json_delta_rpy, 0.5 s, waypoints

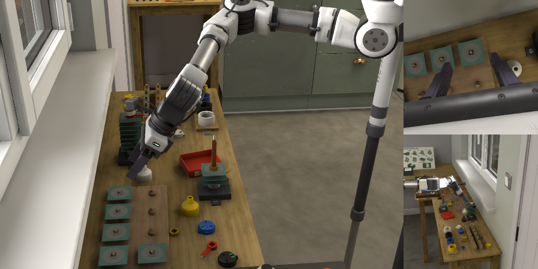R 876 187 94, 56 -1 -83, -1 -100 1, 65. Base. Camera 795 1219 737, -7 -87 -48, -100 8 0

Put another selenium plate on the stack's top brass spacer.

{"arm": {"position": {"x": 37.0, "y": 1.1, "z": -39.1}, "rotation": {"roll": 0.1, "pitch": -1.3, "yaw": -0.1}}}
